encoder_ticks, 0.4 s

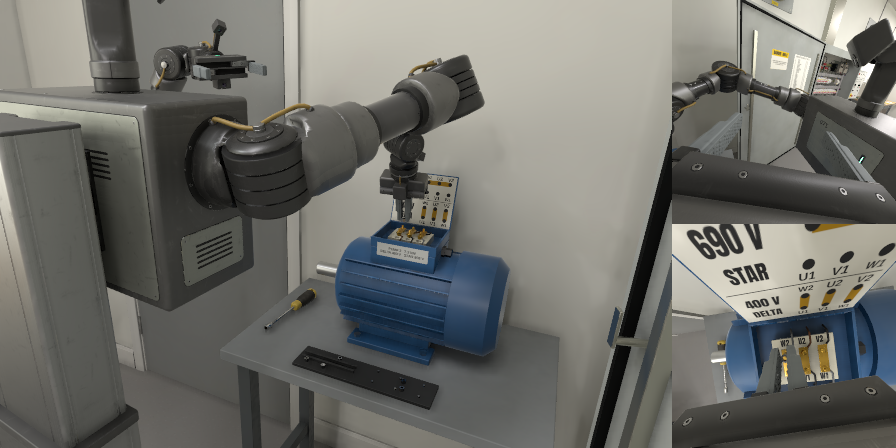R joints 107 22 -118 80 -59 5 -40, 679 -210 325, 31 5 -95, 16 -99 0, 9. L joints 72 29 -24 116 -58 44 -89, 370 61 673, -46 -89 -7, -88 46 -6, 110. Torso joints 778. Base. Camera -394 -632 701, 81 47 -33, 51 -86 2
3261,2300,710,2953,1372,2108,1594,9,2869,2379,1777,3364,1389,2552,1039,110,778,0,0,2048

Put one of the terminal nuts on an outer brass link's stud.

3253,2302,709,2956,1377,2099,1596,7,2869,2379,1777,3363,1389,2552,1039,110,778,0,0,2048
